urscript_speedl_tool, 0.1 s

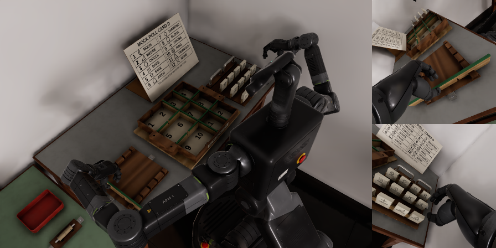R 436 989 1261, -20 97 15, -77 -25 59, 30, tips 15 24 124, 24 70 125, 6 69 125, -10 40 66, -22 39 60. L -286 1071 590, 0 100 0, -61 0 -80, 24, tips 15 -27 125, 24 -66 125, 7 -66 125, -10 -40 66, -21 -39 60. Base. Camera 1150, 0 77 64, 100 -1 0

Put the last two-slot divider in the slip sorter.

speedl(in_tool([0.000, 0.000, 0.000, 0.00, 0.00, 0.00]), a=5) # right
rq_move(175) # right
set_thumb([0.000, 0.000, 0.000]) # right
set_index([0.000, 0.000, 0.000]) # right
set_middle([0.000, 0.000, 0.000]) # right
set_ring([0.000, 0.000, 0.000]) # right
set_little([0.000, 0.000, 0.000]) # right
speedl(in_tool([-0.005, 0.008, 0.084, 0.00, 0.00, 0.00]), a=5) # left
rq_move(194) # left
set_thumb([0.000, 0.000, 0.000]) # left
set_index([0.000, 0.000, 0.000]) # left
set_middle([0.000, 0.000, 0.000]) # left
set_ring([0.000, 0.000, 0.000]) # left
set_little([0.000, 0.000, 0.000]) # left
set_base([0.000, 0.000, 0.00])
